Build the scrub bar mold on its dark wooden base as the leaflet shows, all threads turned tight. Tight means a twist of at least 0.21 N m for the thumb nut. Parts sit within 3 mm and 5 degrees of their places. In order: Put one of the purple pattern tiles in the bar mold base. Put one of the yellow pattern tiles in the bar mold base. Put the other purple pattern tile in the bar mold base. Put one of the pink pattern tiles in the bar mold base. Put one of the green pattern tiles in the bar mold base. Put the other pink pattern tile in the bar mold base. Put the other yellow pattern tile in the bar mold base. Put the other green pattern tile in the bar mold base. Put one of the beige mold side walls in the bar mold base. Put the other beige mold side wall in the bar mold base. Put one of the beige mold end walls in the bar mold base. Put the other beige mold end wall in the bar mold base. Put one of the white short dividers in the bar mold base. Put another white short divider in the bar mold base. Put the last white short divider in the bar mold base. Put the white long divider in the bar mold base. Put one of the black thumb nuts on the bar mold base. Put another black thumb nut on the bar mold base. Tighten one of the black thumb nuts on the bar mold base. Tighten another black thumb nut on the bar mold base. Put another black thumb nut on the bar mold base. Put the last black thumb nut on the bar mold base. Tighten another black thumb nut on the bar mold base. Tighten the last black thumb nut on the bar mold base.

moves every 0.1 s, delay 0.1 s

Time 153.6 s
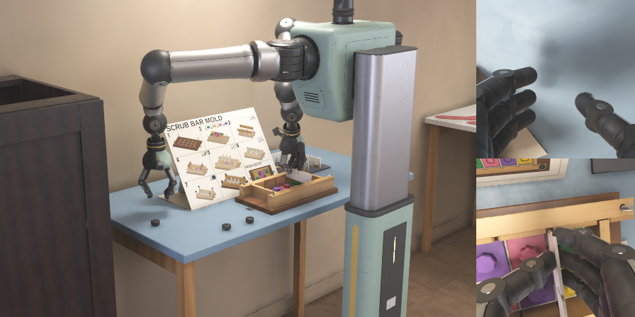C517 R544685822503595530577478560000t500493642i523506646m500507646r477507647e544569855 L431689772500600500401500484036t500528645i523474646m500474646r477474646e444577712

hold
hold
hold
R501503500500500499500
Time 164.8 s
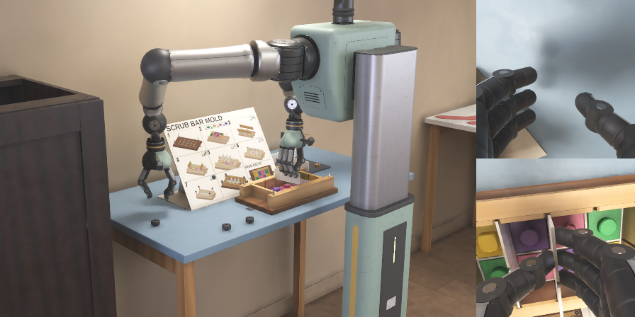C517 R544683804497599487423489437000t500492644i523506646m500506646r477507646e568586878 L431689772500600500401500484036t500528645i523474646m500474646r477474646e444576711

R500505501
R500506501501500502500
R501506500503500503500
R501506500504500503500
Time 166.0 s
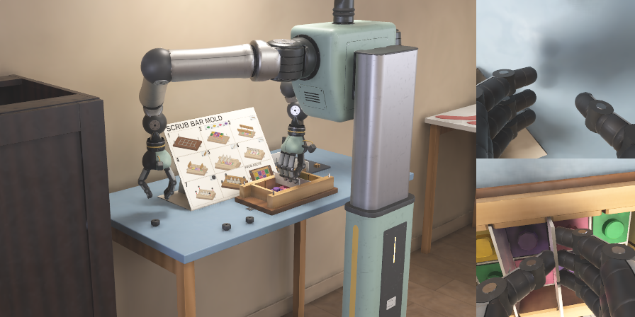C517 R544688803492599491424488436000t500492644i523506647m500507646r477507646e566589876 L431689772500600500401500484036t500528645i523474646m500474646r477474646e444576712

R501511500
R501508500
R501508500
Rt500527483m500485493
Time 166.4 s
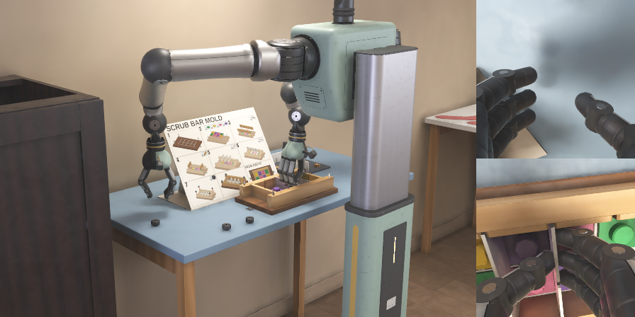C517 R544691803491599492424488436000t500493643i523506646m500507646r477507646e566593876 L431689772500600500401500484036t500528645i523474646m500474646r477474646e444576712

hold
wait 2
R501503500
R501500500
R501500500
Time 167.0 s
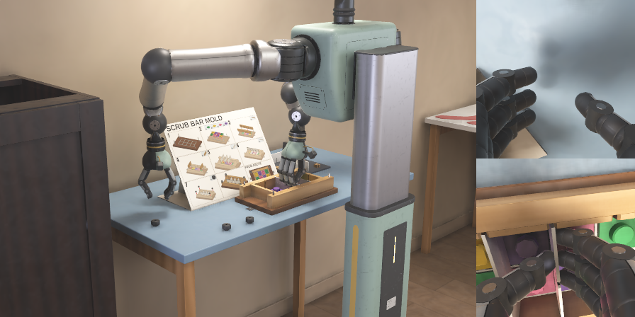C517 R544691803491599492424488436000t500493643i523506647m500507646r477507646e566593876 L431689772500600500401500484036t500528645i523474646m500474646r477474646e444576712

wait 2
Rt500515493i500491496m500492497r500492497
Rt500499500i500499500m500499500r500499500
Ri500501500m500501500r500501500
hold
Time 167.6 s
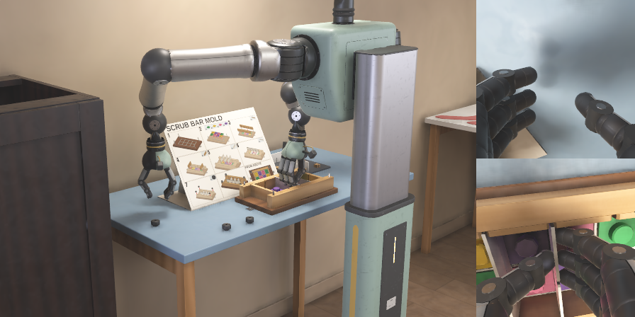C517 R544691803491599492424488436000t500491644i523507647m500508646r477508646e566592876 L431689772500600500401500484036t500528645i523474646m500474646r477474646e444576712

R501500500t500500499i500501499m500501499r500501499
Ri500501500m500501500r500501500
Rt500496500i500505500m500505500r500505500
Rt500492500i500508500m500507500r500507500
Rt500490501r500506500
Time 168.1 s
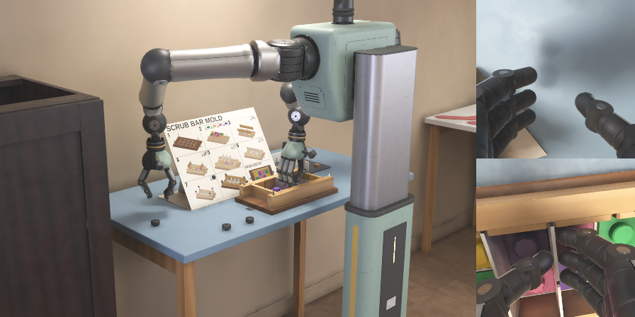C517 R544691803491599492424488436007t500487644i523512647m500512646r477513646e566592876 L431689772500600500401500484036t500528645i523474646m500474646r477474646e444576711

Rt500494501
Rt500498501m500502501
hold
R502494500
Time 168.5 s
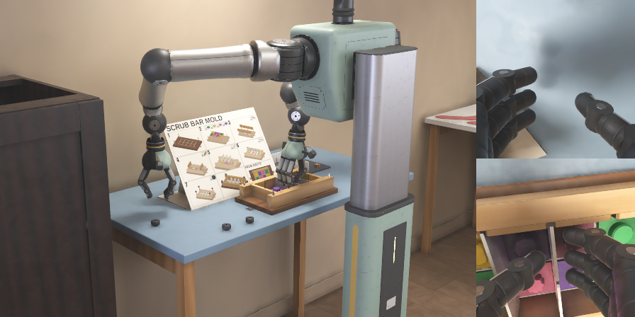C517 R544691803491599492424488436017t500481645i523516647m500516647r477516646e566592876 L431689772500600500401500484036t500528645i523474646m500474646r477474646e444576711

R502484500e498486502
R501477500e497480503
R501476499e497482501
R502481499e499487502
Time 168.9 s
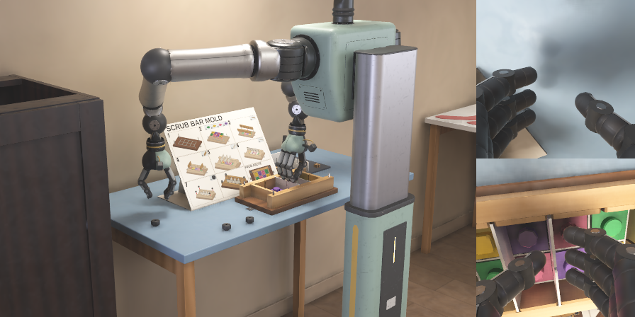C517 R544684803491599492424488436017t500482645i523516647m500516647r477516646e565588876 L431689772500600500401500484036t500528645i523474646m500474646r477474646e444576712

Re500493502
hold
R501500500
hold
R502499507
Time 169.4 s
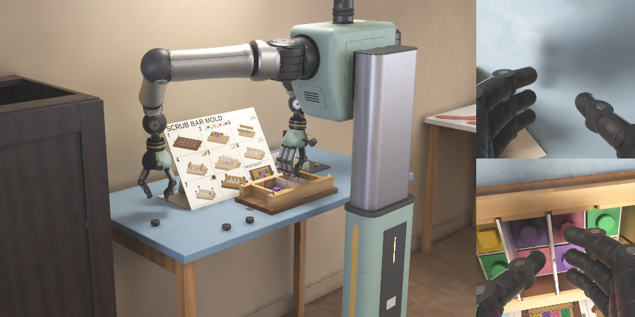C517 R544681803491599492424488436017t500482645i523516647m500516647r477516646e564584876 L431689772500600500401500484036t500528645i523474646m500474646r477474646e444576712

R505499520
R508500536501500500500
R511500551501500499500
R513499561502500498500e556485530
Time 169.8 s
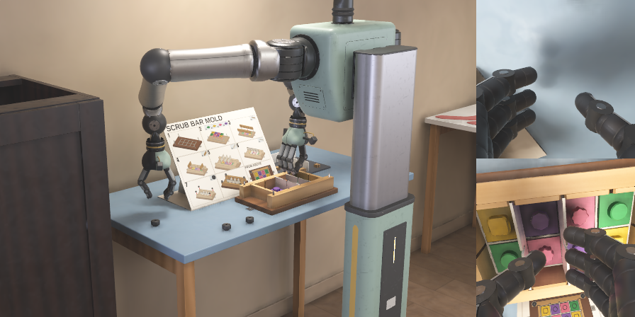C517 R546681814492599493424489436017t500482645i523516647m500516647r477516646e579582885 L431689772500600500401500484036t500528645i523474646m500474646r477474646e444576712

R513499564502500498500e558483526
R513499564502500498500e555485520
R512500563503500497500
R512499563503499497500
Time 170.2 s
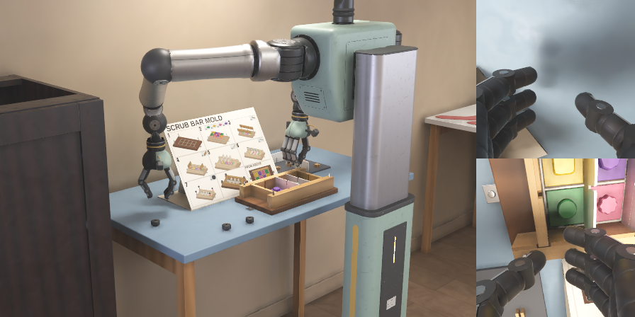C517 R551681838494600495424492436017t500482645i523516647m500516647r477516646e598576893 L431689772500600500401500484036t500528645i523474646m500474646r477474646e444577711

R512499565503500498500
R513500564502500498500e536492503
R513500560502500498500e527492501
R510502549
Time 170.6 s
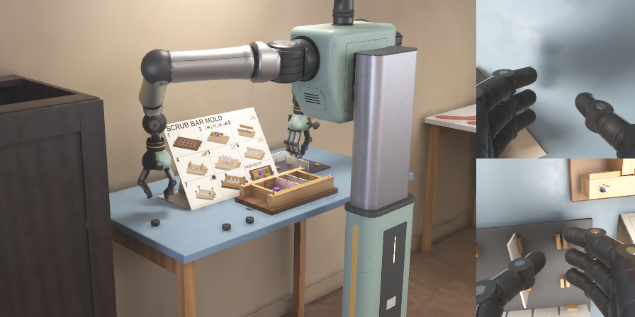C517 R557681866498600498424497435017t500482645i523516647m500516647r477516646e616573895 L431689772500600500401500484036t500528645i523474646m500474646r477474646e444577711

R507507531501500499500
R503507514
R501503504 L501499500
hold
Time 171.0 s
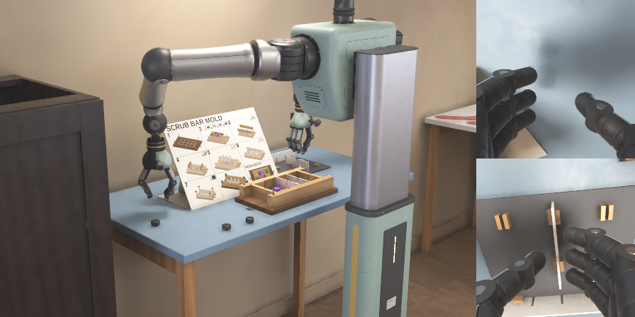C517 R560683881500600499424499435017t500482645i523516647m500516647r477516646e622573895 L431689772500600500401500484036t500528645i523474646m500474646r477474646e444576712

R501499499501500500500
hold
hold
hold
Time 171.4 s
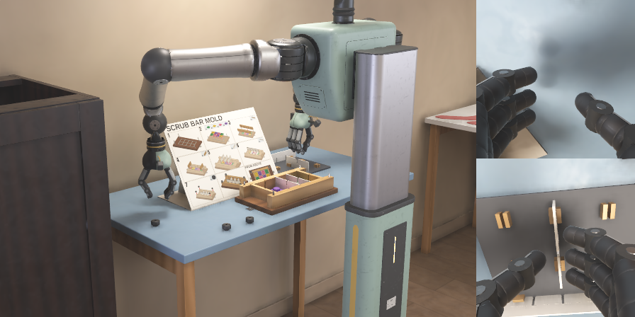C517 R560684881500600500424500435017t500482645i523516647m500516647r477516646e622573895 L431689772500600500401500484036t500528645i523474646m500474646r477474646e444576712

hold
R500500499
hold
R500499499
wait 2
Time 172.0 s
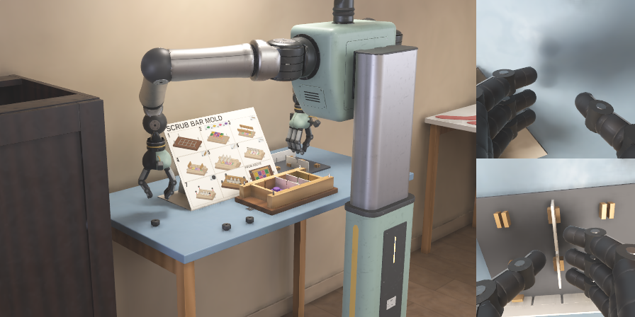C517 R559684881500600500424500435017t500482645i523516647m500516647r477516646e621573895 L431689772500600500401500484036t500528645i523474646m500474646r477474646e444576712

R501514500500499500500
R501527499
R502530499500499500500
R501524500
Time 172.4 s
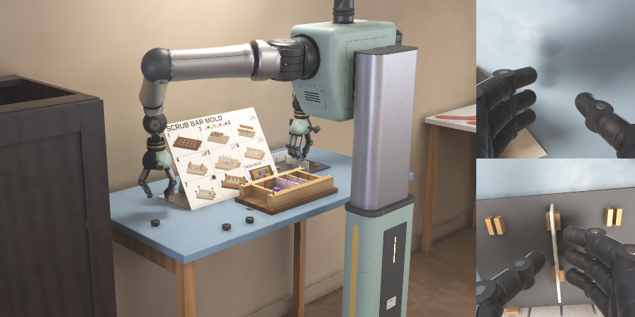C517 R559692881500600500425500434017t500482645i523516647m500516647r477516646e619578895 L431689772500600500401500484036t500528645i523474646m500474646r477474646e444576712

R501514500
hold
hold
hold
